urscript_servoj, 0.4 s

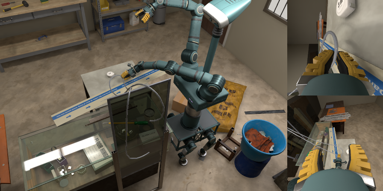R joints -18 -29 -27 101 -6 46 148, 399 -432 588, 86 12 -50, 14 -99 1, 61. L joints -53 103 7 38 77 -58 23, 568 -408 61, 91 -4 -40, -40 2 -92, 4. Torso joints 224. Camera 1094 1051 1498, -30 -61 -74, -90 43 2
servoj([-0.3105, -0.5109, -0.4789, 1.7599, -0.1084, 0.8101, 2.5826]) # right
rq_move(77) # right
servoj([-0.9326, 1.7918, 0.1307, 0.6569, 1.3462, -1.0127, 0.4087]) # left
rq_move(242) # left
set_torso([0.224])

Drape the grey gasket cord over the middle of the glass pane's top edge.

rq_move(80) # right
servoj([-0.9324, 1.7913, 0.1304, 0.6573, 1.3455, -1.0113, 0.4090]) # left
